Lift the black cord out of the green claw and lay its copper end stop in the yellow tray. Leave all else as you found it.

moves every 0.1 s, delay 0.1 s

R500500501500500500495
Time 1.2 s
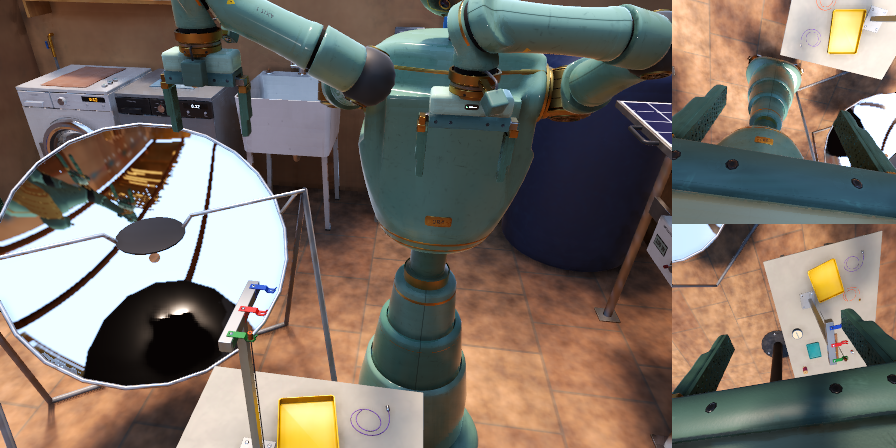C532 R452576443499600500599501485110e517555448 L551586419500600500401500516110e621540435

R499498496500498502500
R496496489500494504491e501500500 L500499501
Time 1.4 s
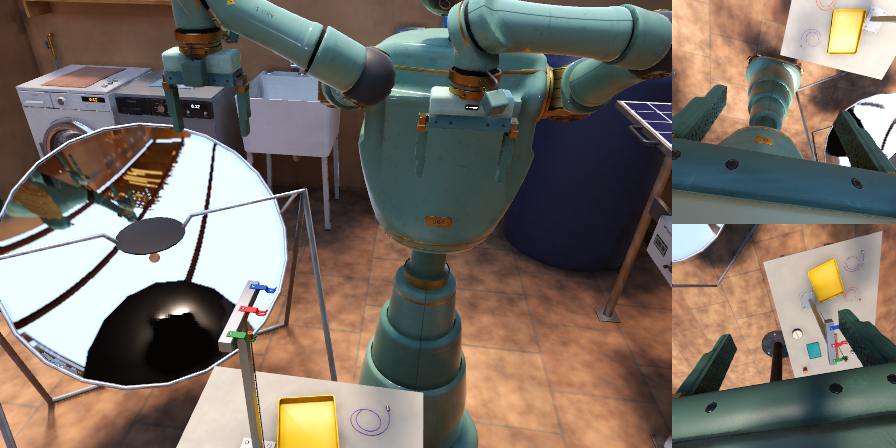C532 R452576443499600500599501485105e517555448 L551586419500600500401500516110e621540435

R494494481500490506500e499503499
R493493475500487509491e497508497
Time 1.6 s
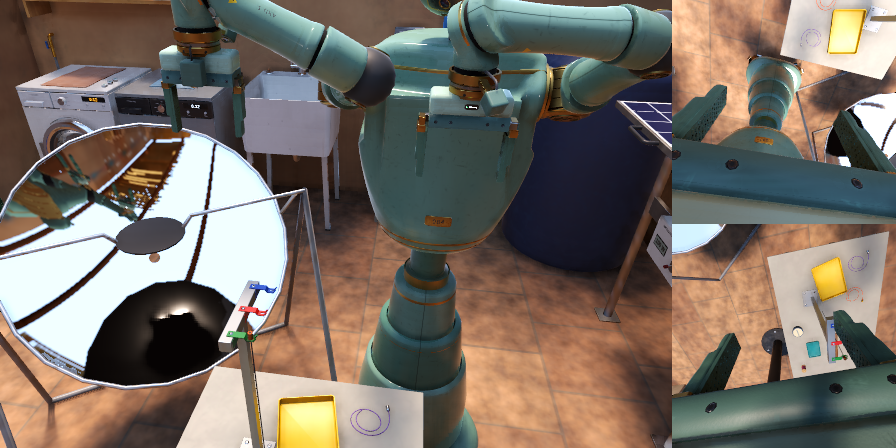C532 R451575440495600500599505491096e517556448 L551586419500600500401500516110e621540435

R493494472501485510500e499511497
R495495470501485510491
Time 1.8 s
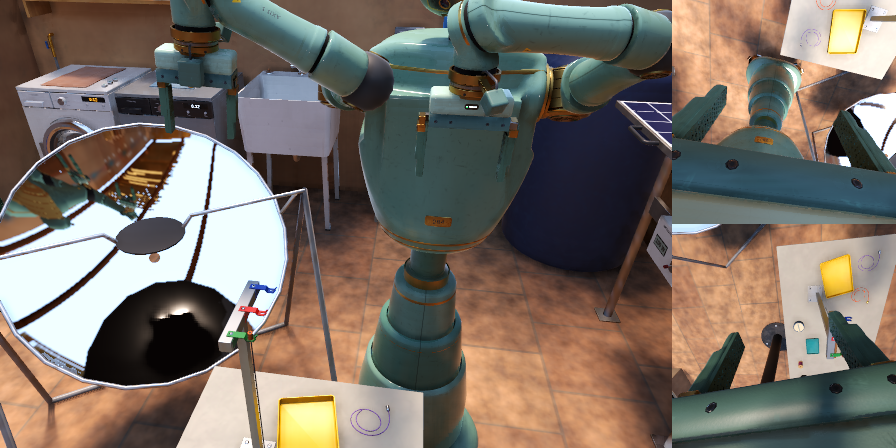C532 R449574434488599500599512501087e516557447 L551586419500600500401500516110e621540435

R497496470501485509500
R499498470502484509491
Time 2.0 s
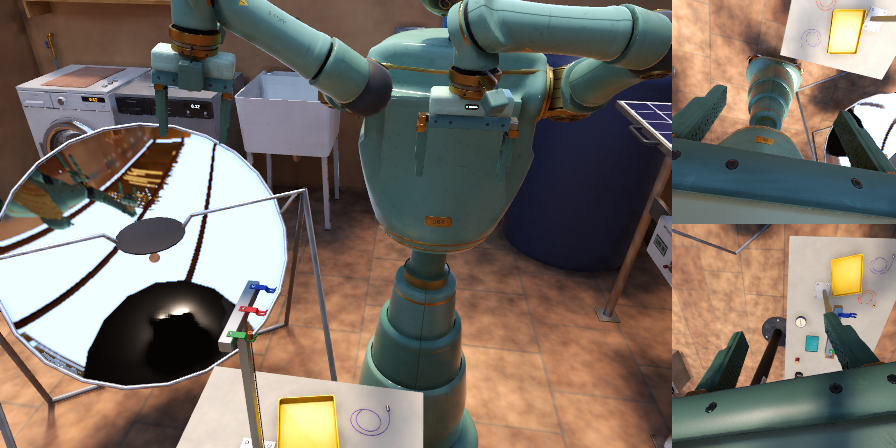C532 R448573429483598500598517510078e516559446 L551586419500600500401500516110e621540435

R501500470502484508500
R503501469503484507491
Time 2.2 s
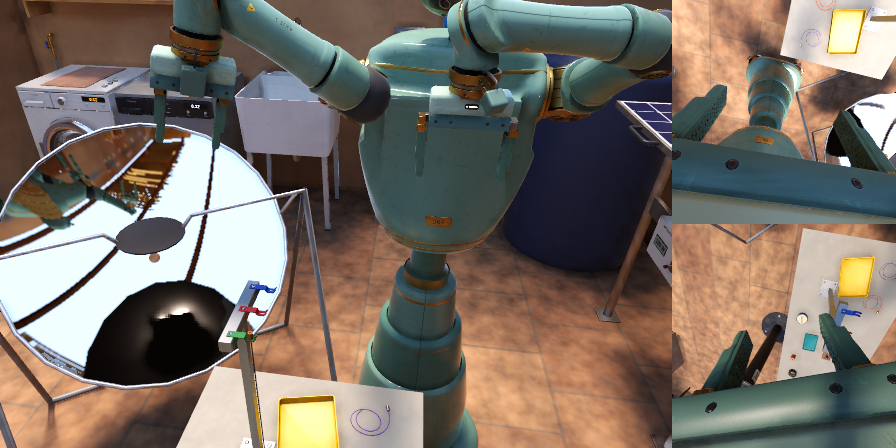C532 R448572421475597499594525525069e515562446 L551586419500600500401500516110e621540435

R505504470503484507500
R507507470504484507491
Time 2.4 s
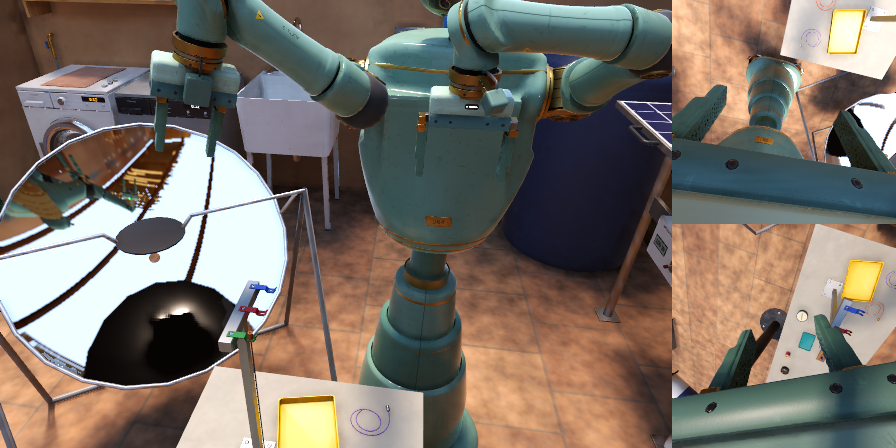C532 R449573414470595499589528537060e514564445 L551586419500600500401500516110e621540435

R509509471504484506500
R510511471505483505492
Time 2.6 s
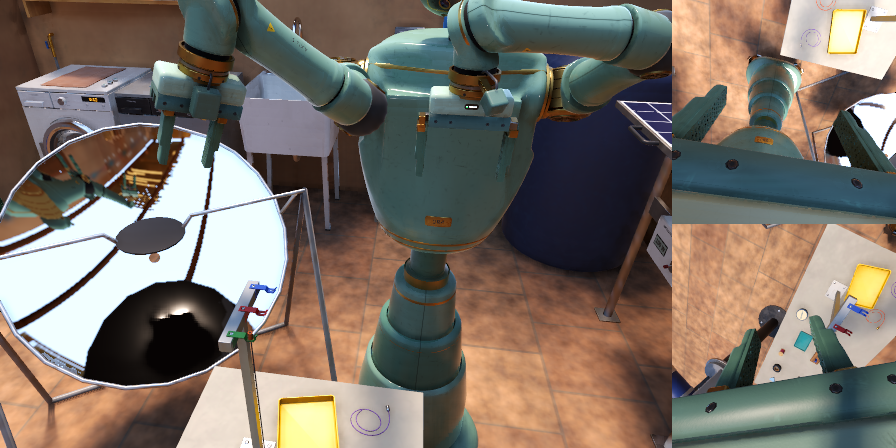C532 R450574409466594498584531546051e514567445 L551586419500600500401500516110e621540435

R511514472505483505500
R513517473506484504491
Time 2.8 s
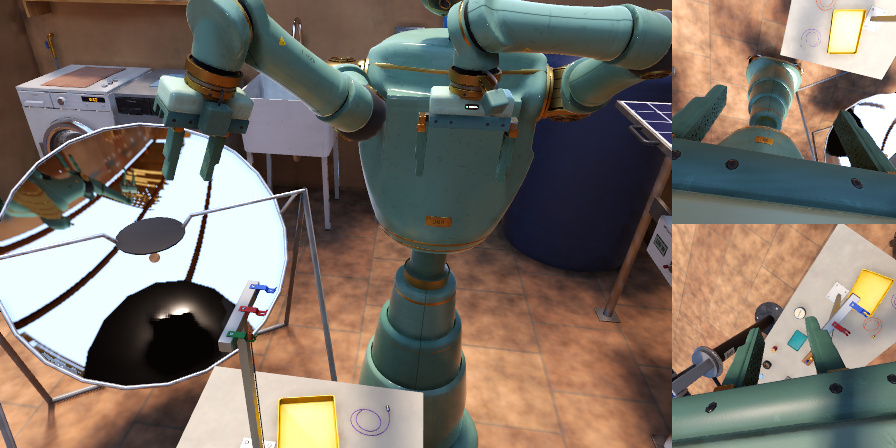C532 R452577400462593498574532560043e513569444 L551586419500600500401500516110e621540435

R514519474506484503500
R515522476506484503500
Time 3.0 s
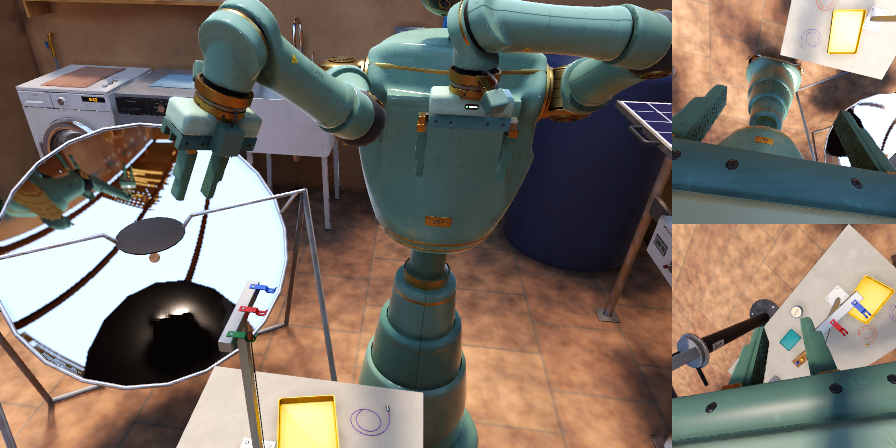C532 R455581394460592498565530570034e513572444 L551586419500600500401500516110e621540435

R517526478507484502500
R518528480508484502500
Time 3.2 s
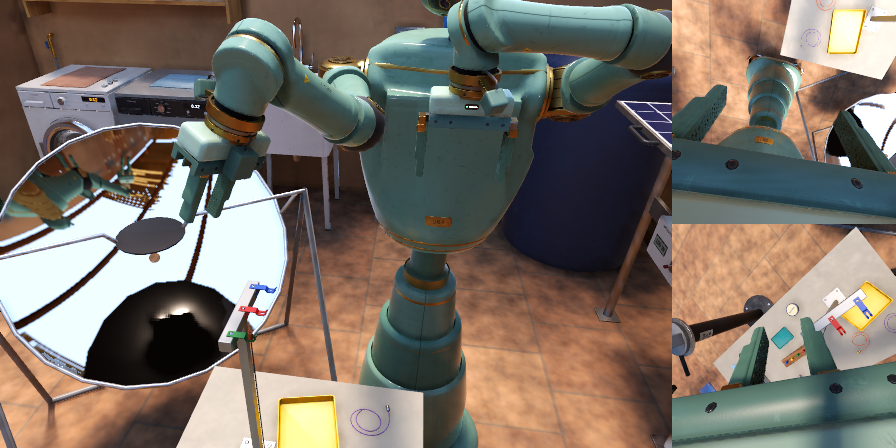C532 R459587389458591498555527579034e513574444 L551586419500600500401500516110e621540435

R518530482508484501500
R518533484508485500497
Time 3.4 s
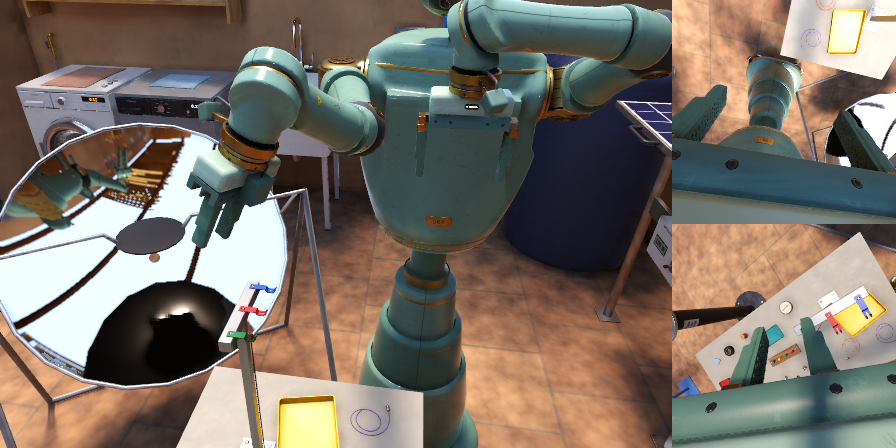C532 R463593385457590499545522587034e513576444 L551586419500600500401500516110e621540435

R517533488509486500497
R517534491509487499500
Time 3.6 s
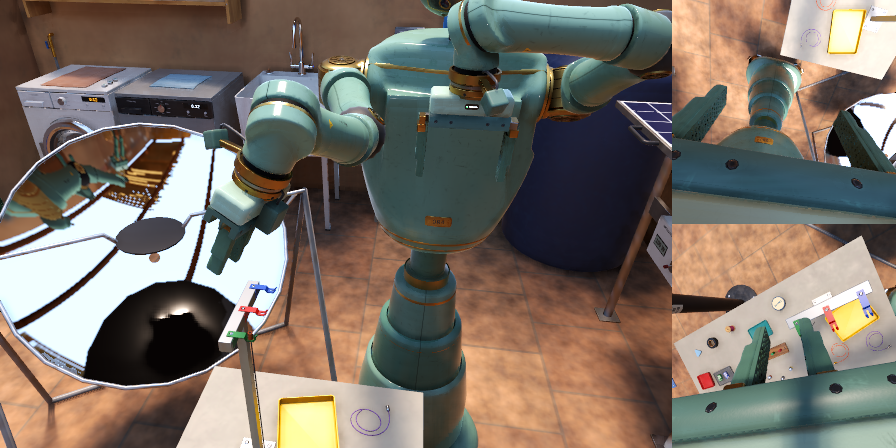C532 R466601381457590501535516592031e514578444 L551586419500600500401500516110e621540435

R516533494508488499500
R515532496507489499500
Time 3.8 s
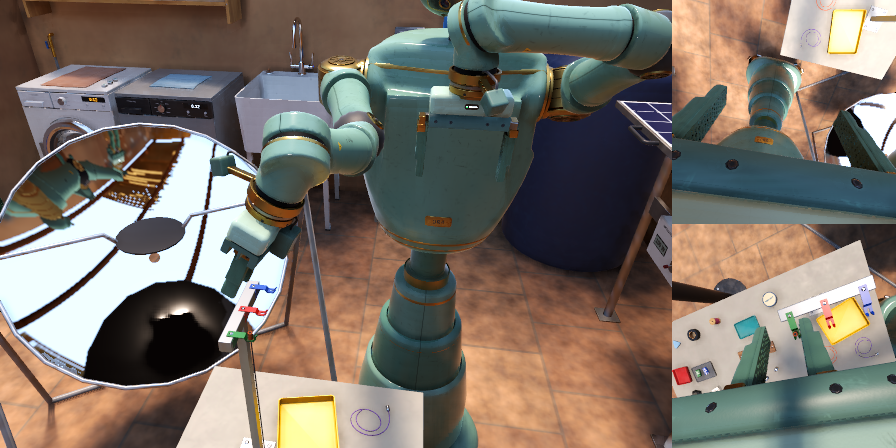C532 R470608379457590503526509596031e513580444 L551586419500600500401500516110e621540435

R512525498506492498500
R508518500505494499500
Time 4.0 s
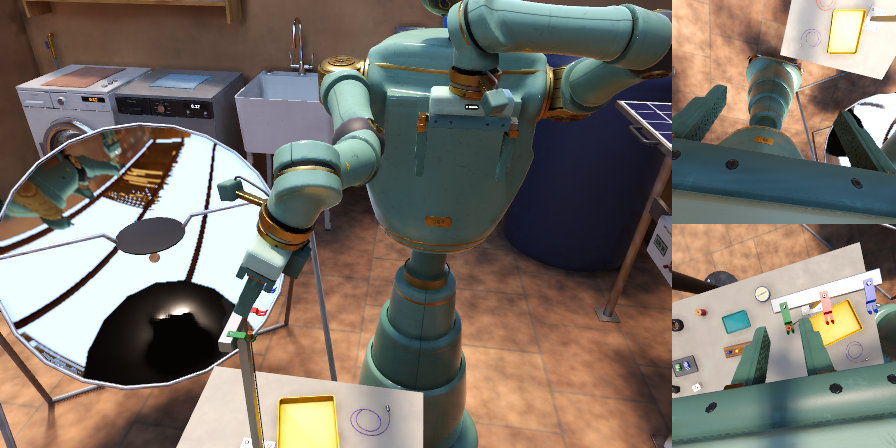C532 R472614378457590504520505598031e514583444 L551586419500600500401500516110e621540435

R504509501 L500500501
hold
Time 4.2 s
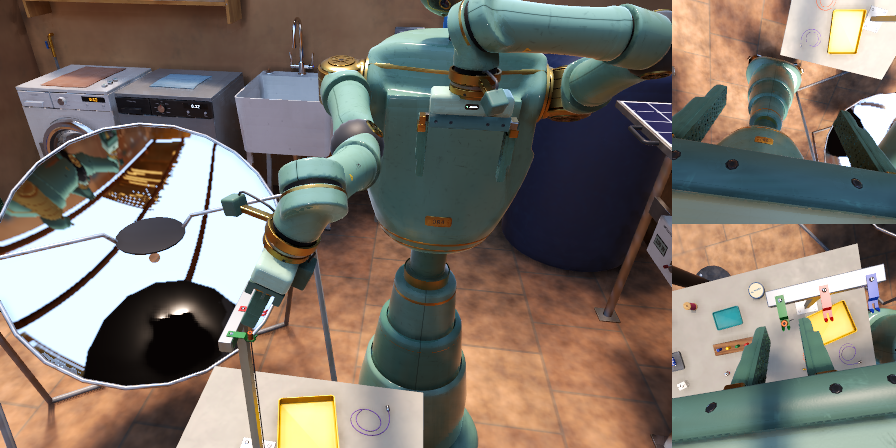C532 R474619378458591506515500599031e513584444 L551586419500600500401500516110e621540435

hold
hold
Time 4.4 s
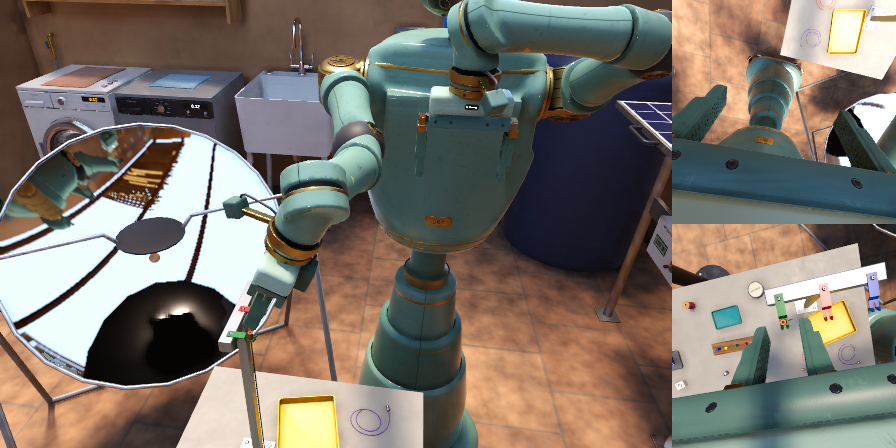C532 R475619378458591506515500599031e514584444 L551586419500600500401500516110e621540435

R500500500
hold
R500501500
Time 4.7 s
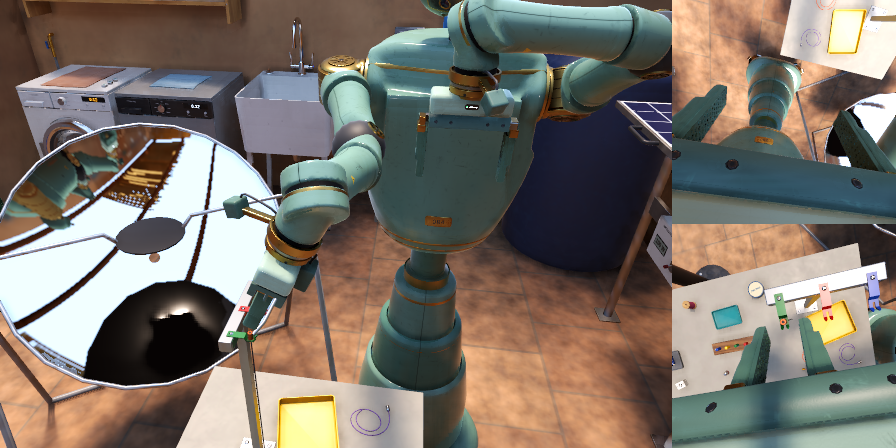C532 R475619378458591506515500599031e514584444 L551586419500600500401500516110e621540435

R498506500
R495513501500500500497
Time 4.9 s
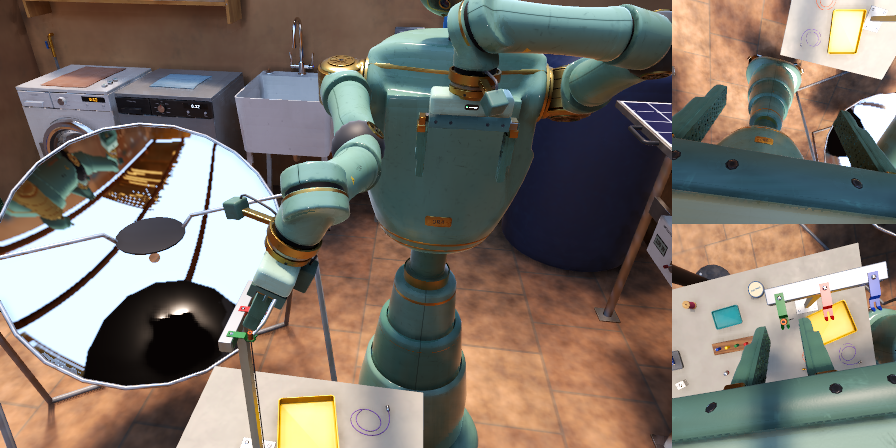C532 R475619378458591506515500599031e514584444 L551586419500600500401500516110e621540435

R494517501
R494516500500500500496
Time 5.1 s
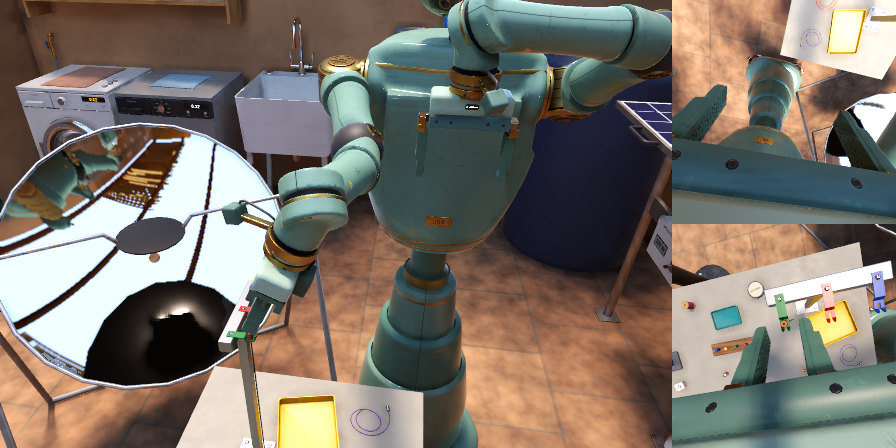C532 R474622378458591506515500599028e513586444 L551586419500600500401500516110e621540435

R495513501
R496510501
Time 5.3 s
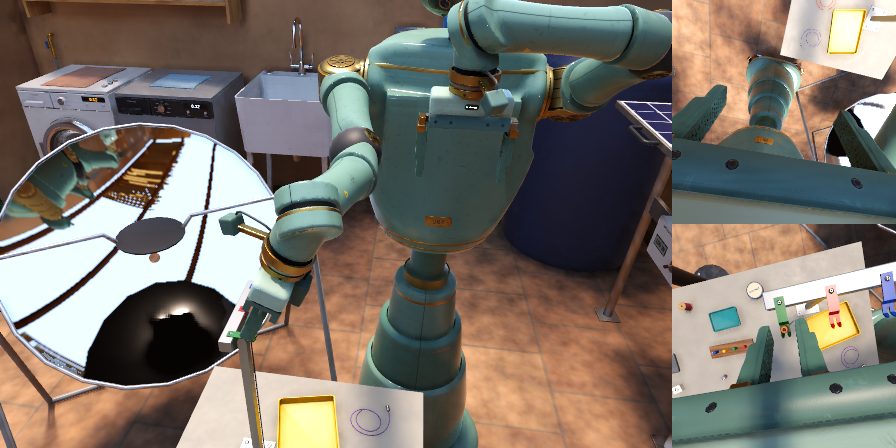C532 R472626378458591506515500599024e512588444 L551586419500600500401500516110e621540435

R498505501
hold
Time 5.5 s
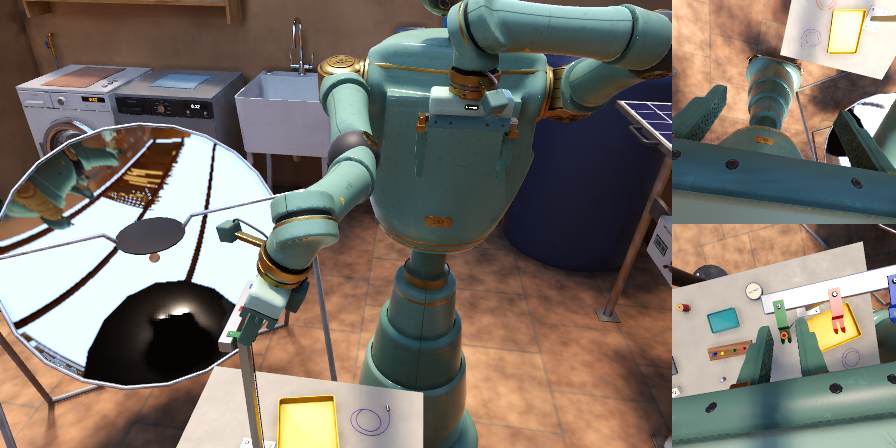C532 R471628378458591506515500599024e512589444 L551586419500600500401500516110e621540435

hold
R501499500500500500476
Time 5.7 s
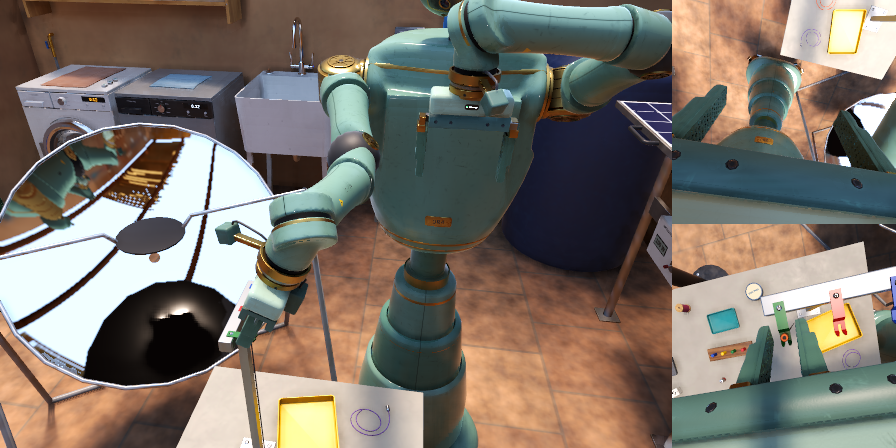C532 R471629378458591506515500599024e512589444 L551586419500600500401500516110e621540435

hold
R500499501
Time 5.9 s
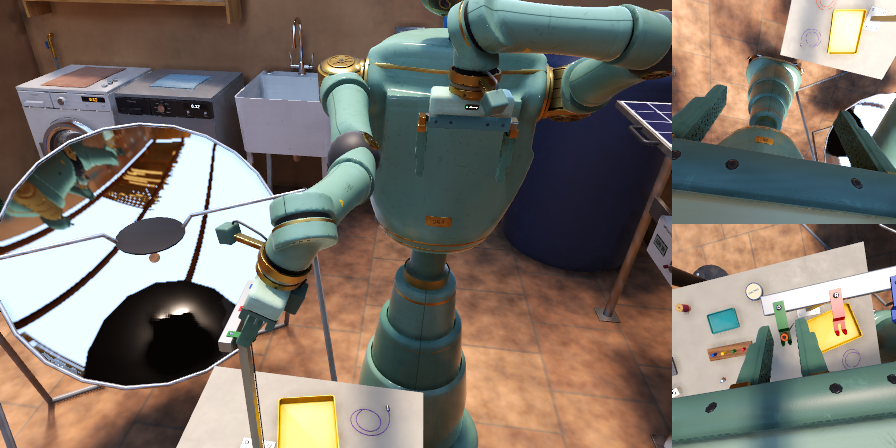C532 R471629378458591506515500599020e512589444 L551586419500600500401500516110e621540435

hold
hold
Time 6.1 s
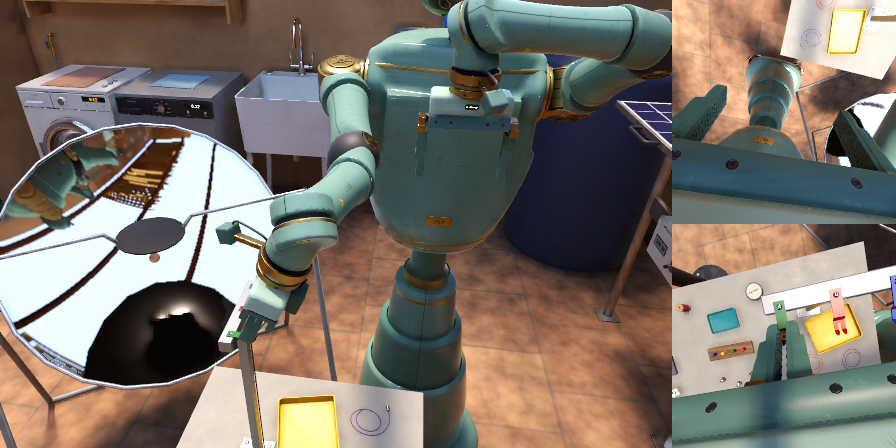C532 R471628378458591506515500599007e512589444 L551586419500600500401500516110e621540435

hold
hold
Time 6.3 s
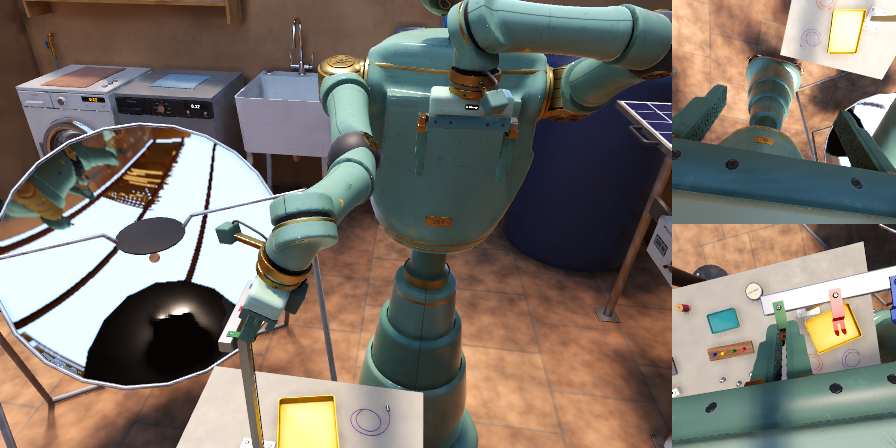C532 R471628378458591506515500599007e512589444 L551586419500600500401500516110e621540435

hold
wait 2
R500499500e493503499
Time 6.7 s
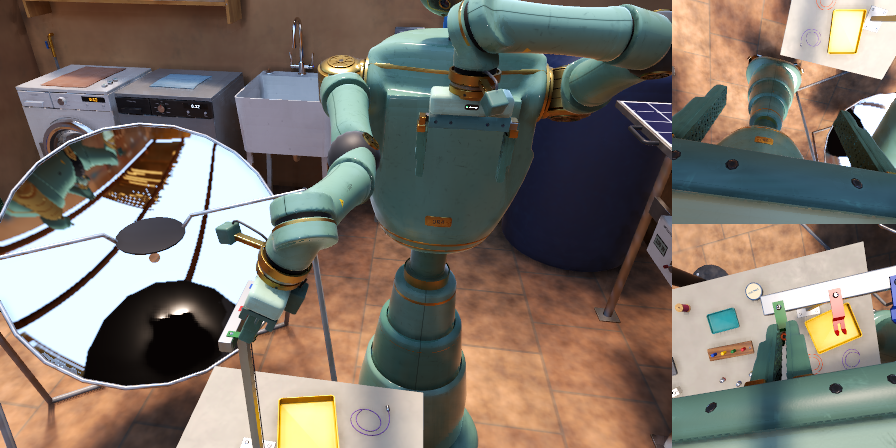C532 R471628378458591506515500599007e512589444 L551586419500600500401500516110e621540435

Re490506500
Re491508501
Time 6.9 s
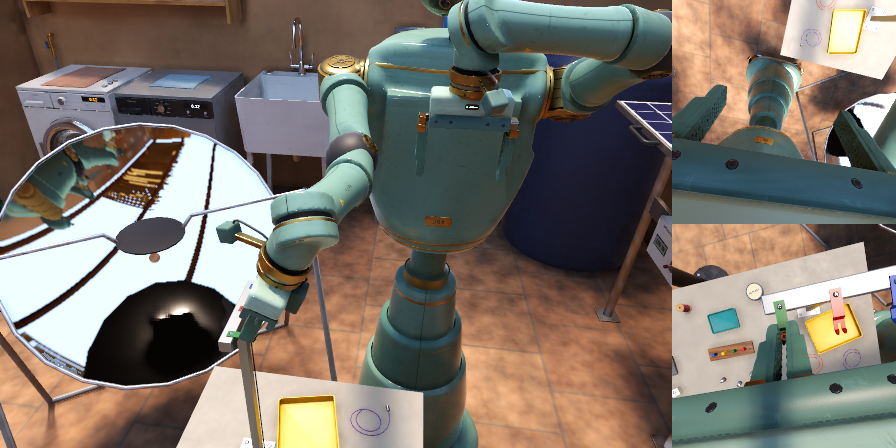C532 R471628378458590506515500599007e511590444 L551586419500600500401500516110e621540435

Re491507501
Re490505501
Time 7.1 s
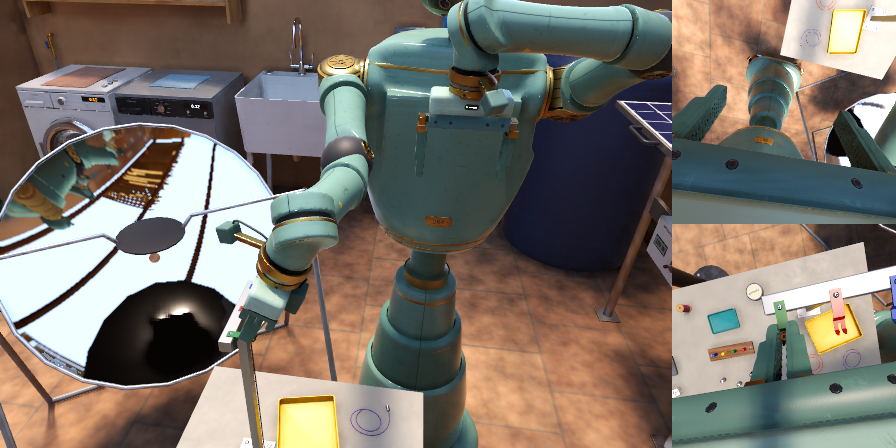C532 R471628378458590506515500599007e509591445 L551586419500600500401500516110e621540435

Re491504501
Re489504501
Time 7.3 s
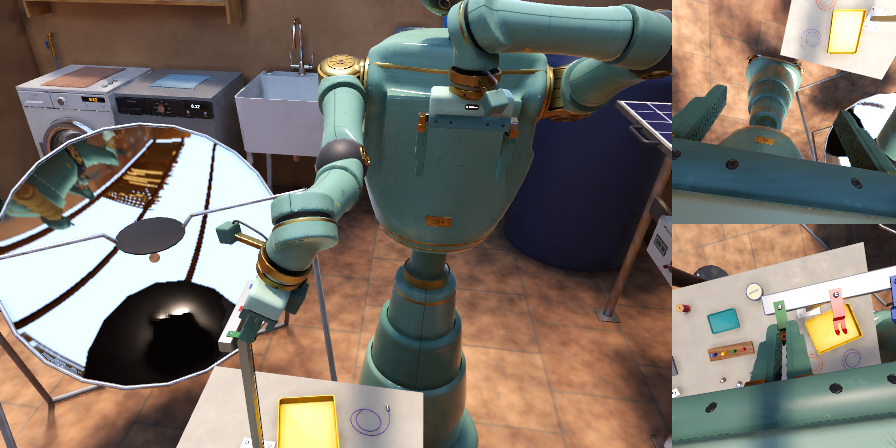C532 R471628378458590506515500599007e507593445 L551586419500600500401500516110e621540435

R500497501
R500492500
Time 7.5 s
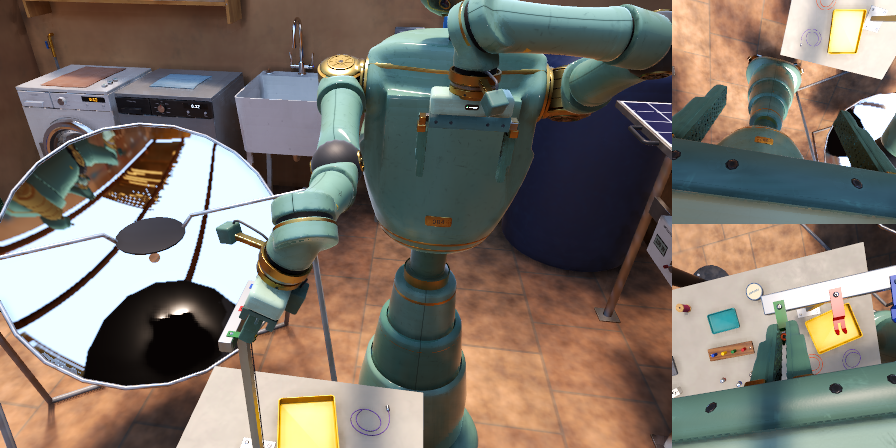C532 R471628378458590507515500599007e505594445 L551586419500600500401500516110e621540435

R503487500
R512485499
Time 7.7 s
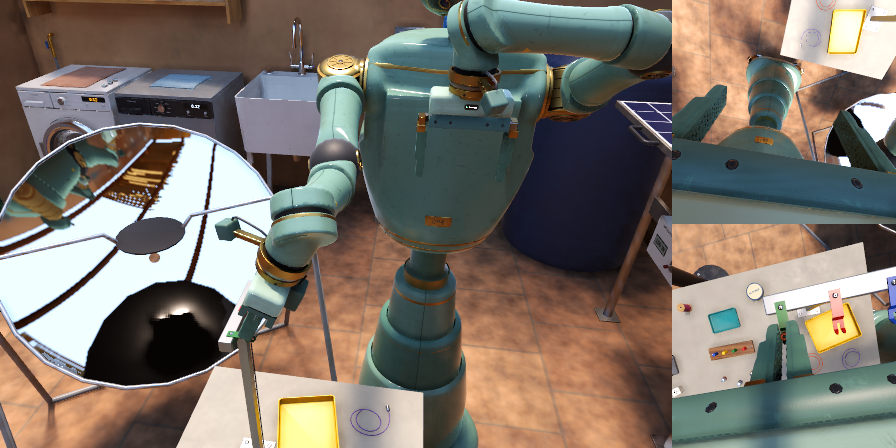C532 R471626378458591506515500599007e504593445 L551586419500600500401500516110e621540435

R519486500500499500500e506498500
R521489508498496502500e511526505
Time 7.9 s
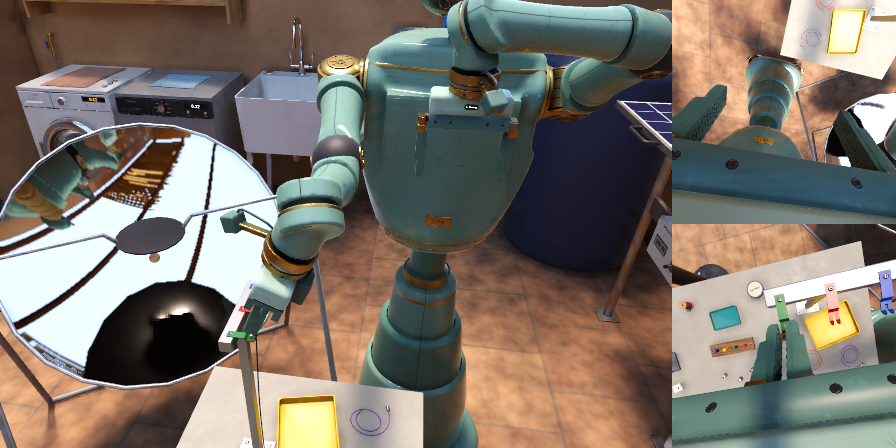C532 R475623378458591506515500599007e505591445 L551586419500600500401500516110e621540435

R520495516497493503500e519545511
R517499523496491503500e525548516
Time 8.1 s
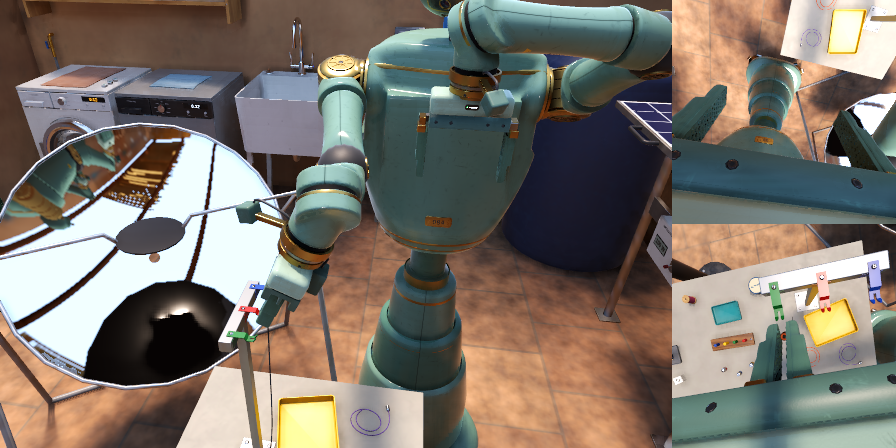C532 R479621380456590502510503599007e507596445 L551586419500600500401500516110e621540435

R511501528495489504500
R508501530495489505500
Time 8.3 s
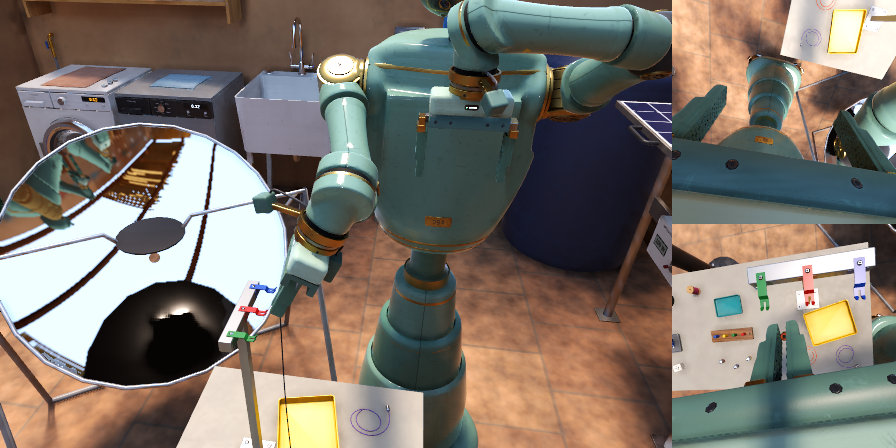C532 R483621385454589495502507600007e513607449 L551586419500600500401500516110e621540435

R507502530496490505500
R508504531496489505500
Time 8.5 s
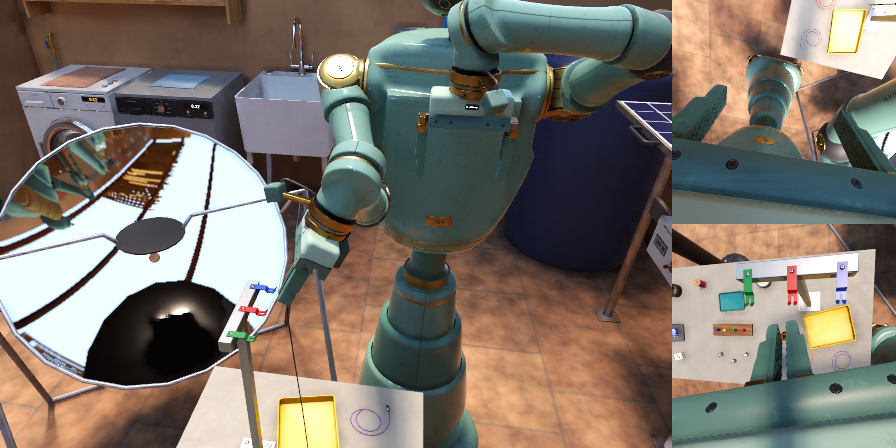C532 R485621391452587486493512599007e519616454 L551586419500600500401500516110e621540435

R508508530495489505500e509536529
R507516528495490504500e490540532
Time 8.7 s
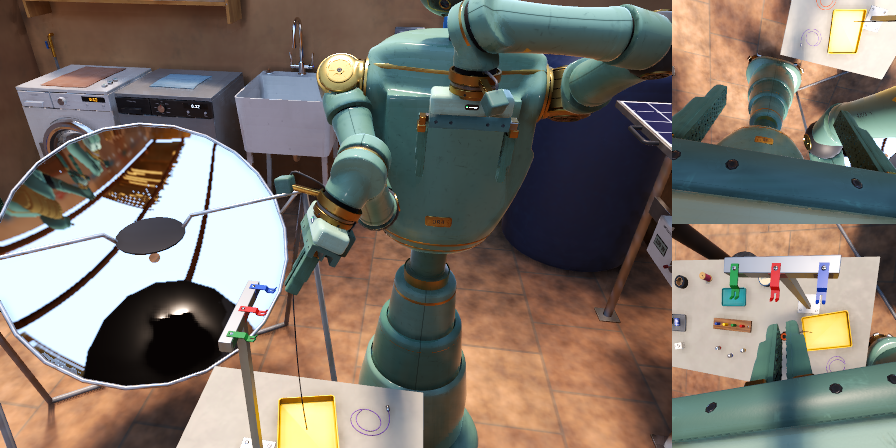C532 R487622397451584478483515597007e525624460 L551586419500600500401500516110e621540435

R506526525496491504500e481540535
R503537517497493503500e476536535
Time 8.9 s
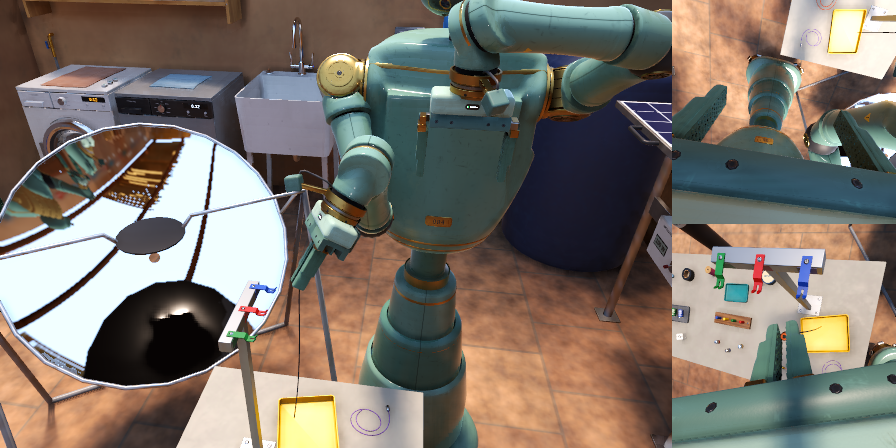C532 R489626403450581471476519595007e523632467 L551586419500600500401500516110e621540435

R501545510499496501500e475530533
R500549505500498500500e481523530
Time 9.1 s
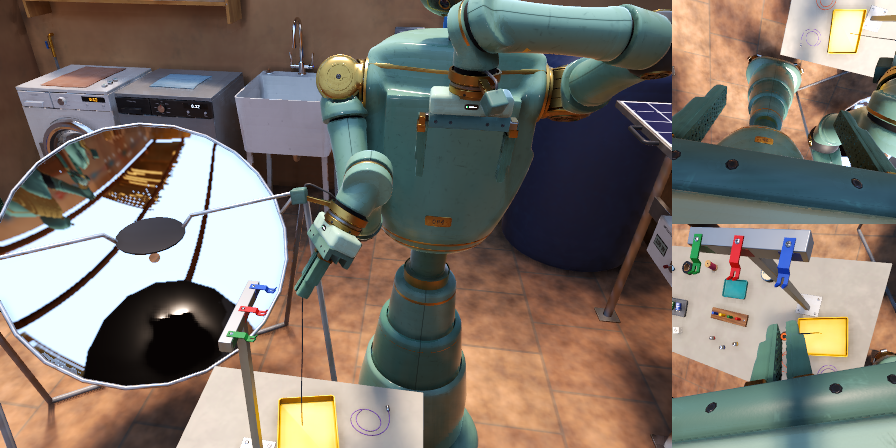C532 R489635406449580468471520594007e517640475 L551586419500600500401500516110e621540435

R500550502e484519529
R499550501499499500500e483515527
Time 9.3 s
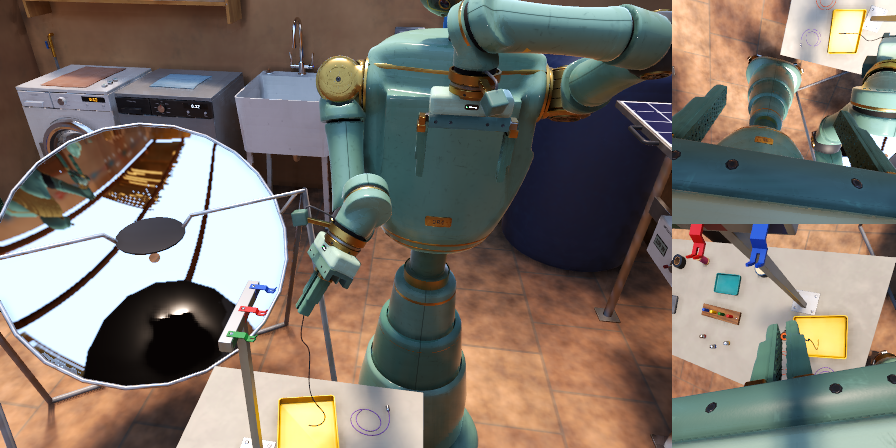C532 R489646406449580467470519593007e513645481 L551586419500600500401500516110e621540435

R499550502499498500500e484513525
R499549502e489511523
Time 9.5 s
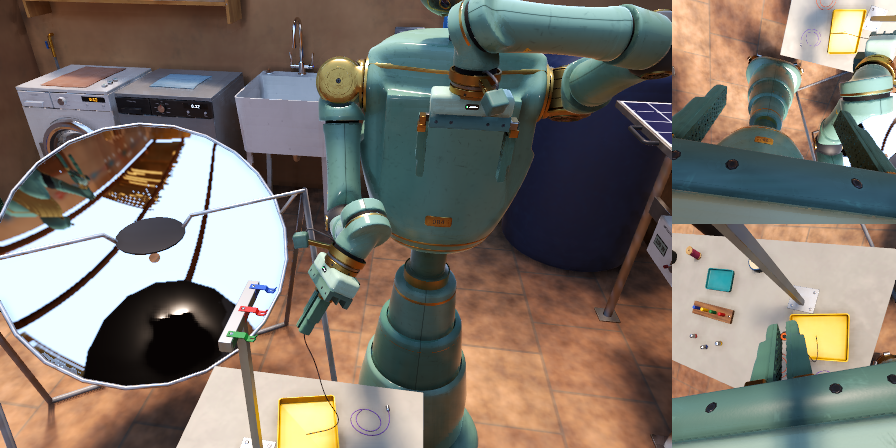C532 R489658406449580467469519593007e510649487 L551586419500600500401500516110e621540435

R499549501499499500500e494509521
R500549501e497507518
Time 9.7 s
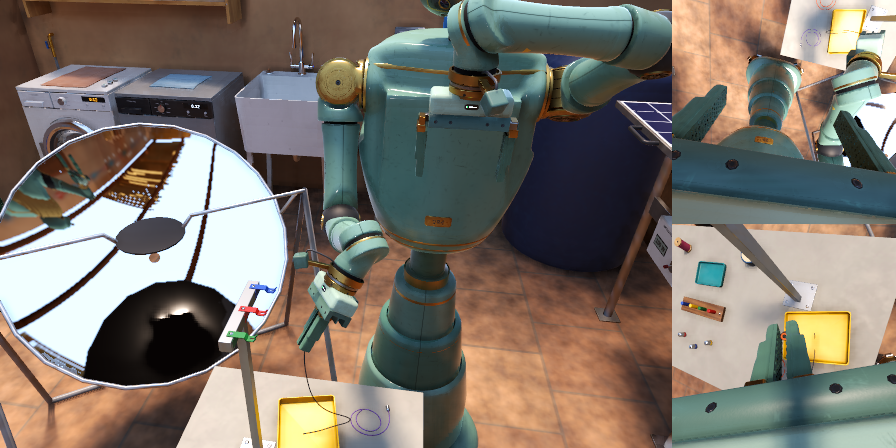C532 R489668407450579466468520593007e507651491 L551586419500600500401500516110e621540435

R500550502499499500500e498506516
R499550502e499504513
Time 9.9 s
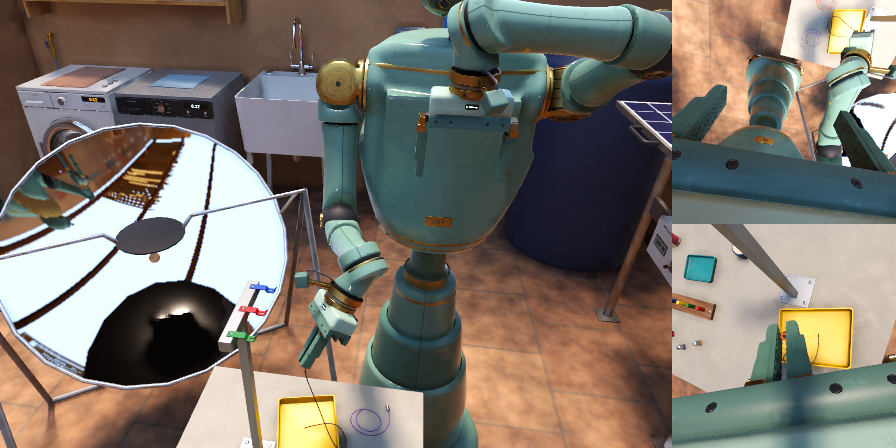C532 R489680407450579466468520593007e507652495 L551586419500600500401500516110e621540435

R499546501499499500500e500503509
R499541501499499500500e500502506
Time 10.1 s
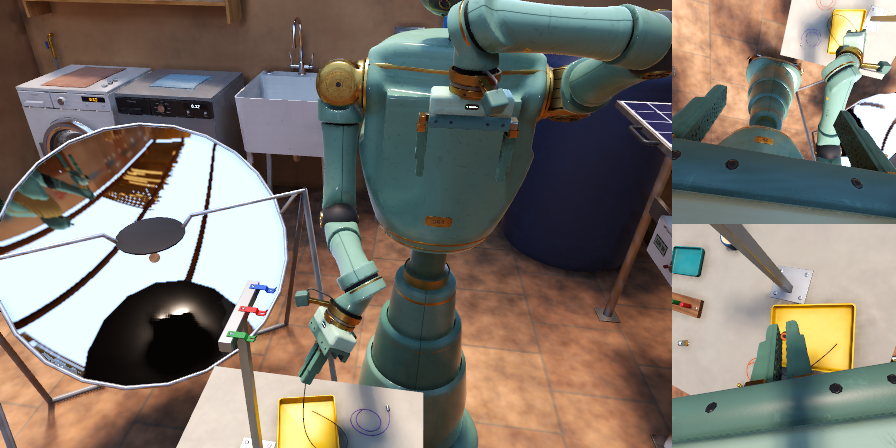C532 R489690407450579465468520592007e507653498 L551586419500600500401500516110e621540435

R500534501e500501504
R500523501499499500500
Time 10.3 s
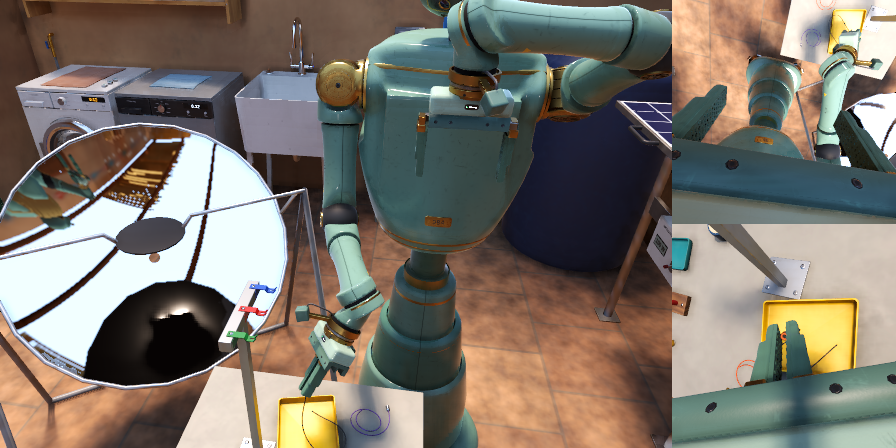C532 R488699407450579464467521592007e507654499 L551586419500600500401500516110e621540435

R500513501
R500506501
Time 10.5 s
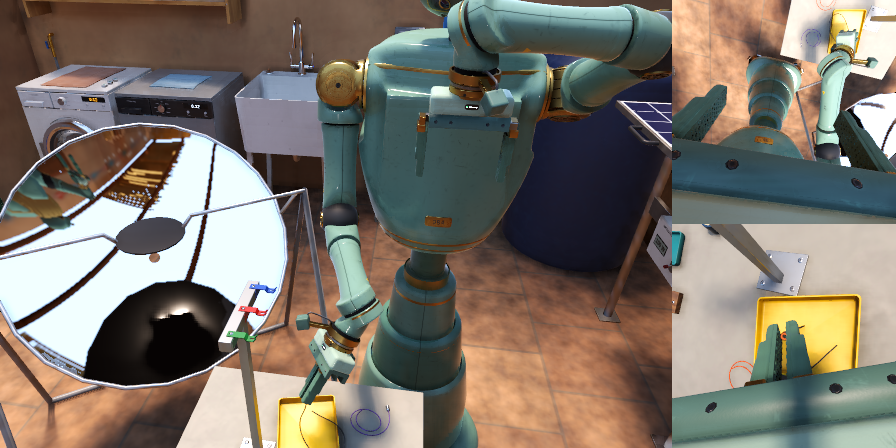C532 R488704407450579464467521592007e507654499 L551586419500600500401500516110e621540435

hold
hold
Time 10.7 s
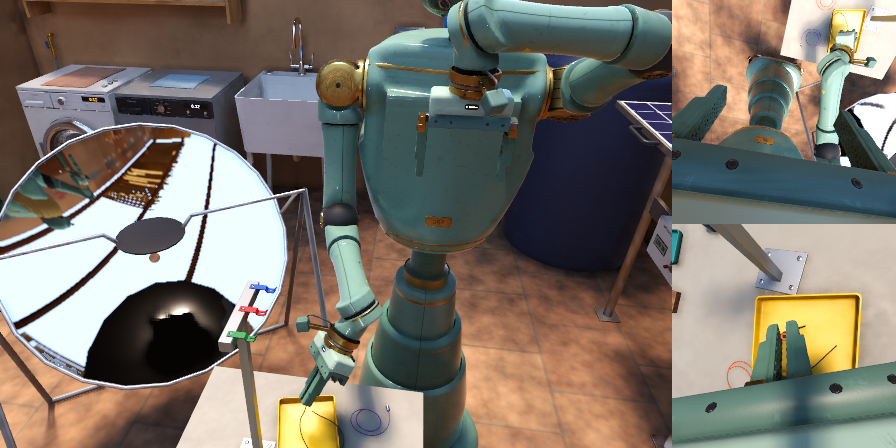C532 R488705407450579463466521592007e507654499 L551586419500600500401500516110e621540435

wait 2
R500507500
R501516499
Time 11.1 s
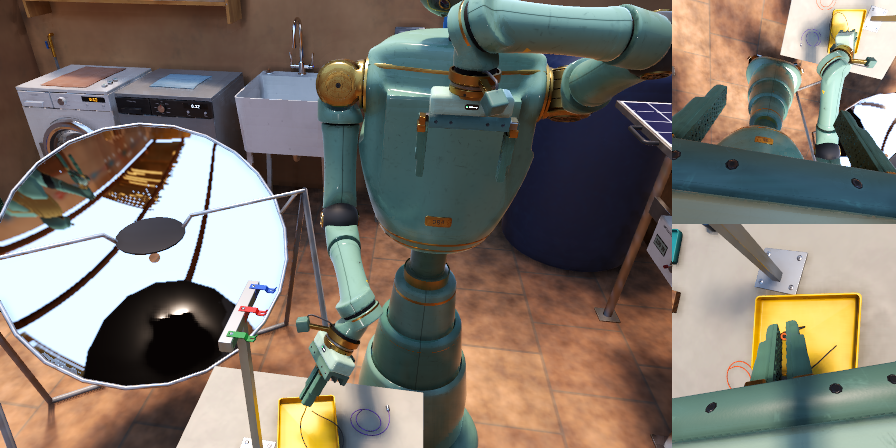C532 R488705407450579463466521592007e507654499 L551586419500600500401500516110e621540435

R503524498
R504529498
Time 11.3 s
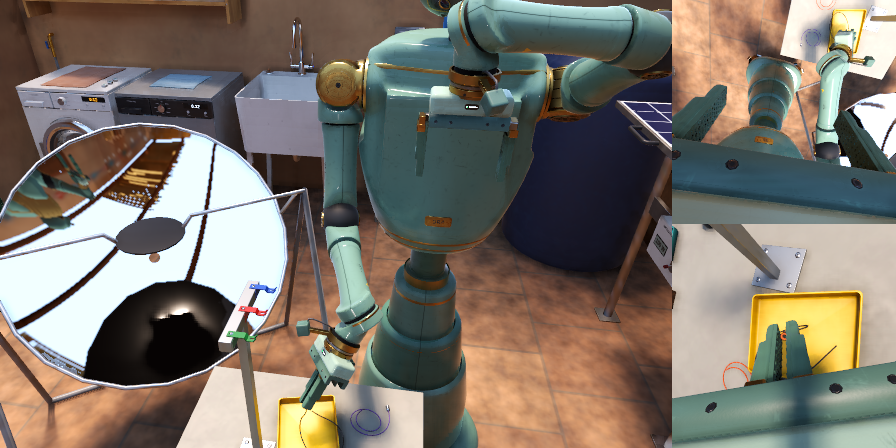C532 R489708407450579464467521592007e507654498 L551586419500600500401500516110e621540435

R504530499
R504528500
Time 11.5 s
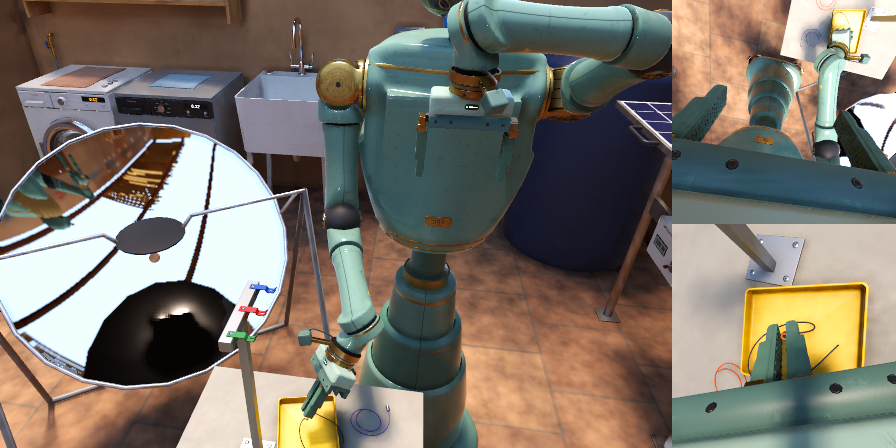C532 R489715406450579464466521592007e509653496 L551586419500600500401500516110e621540435

R503521500
R501513501
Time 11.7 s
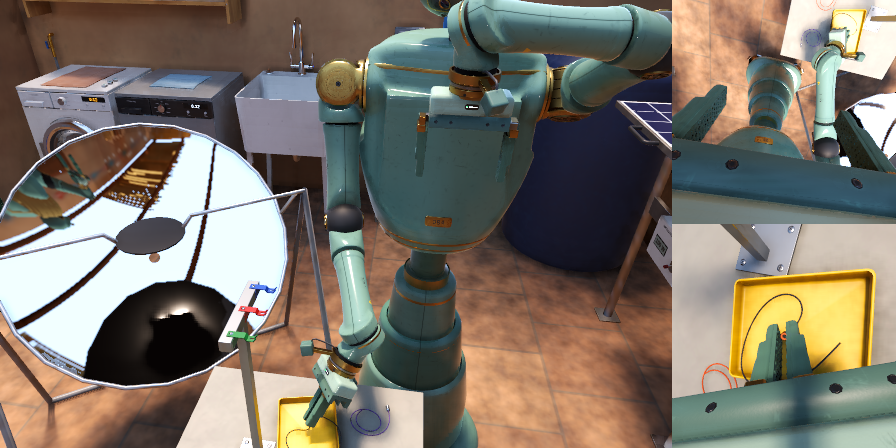C532 R490721406450579464466521592007e510652494 L551586419500600500401500516110e621540435

R500506501
hold
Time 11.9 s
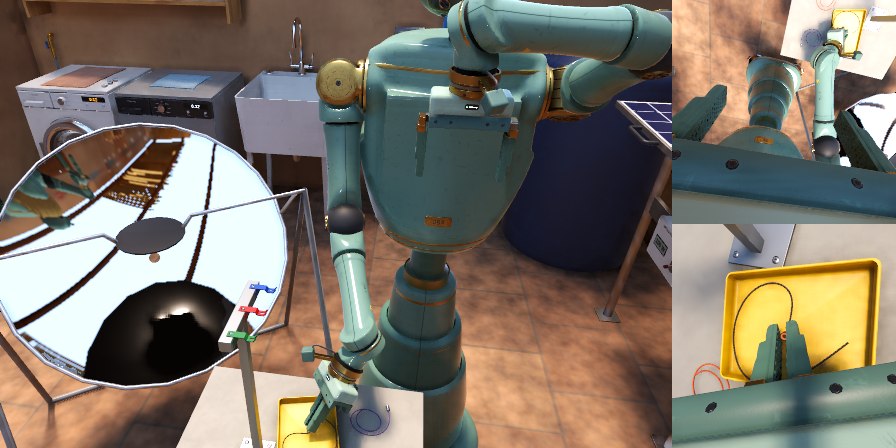C532 R490724406450579463466521592007e510651492 L551586419500600500401500516110e621540435

hold
hold
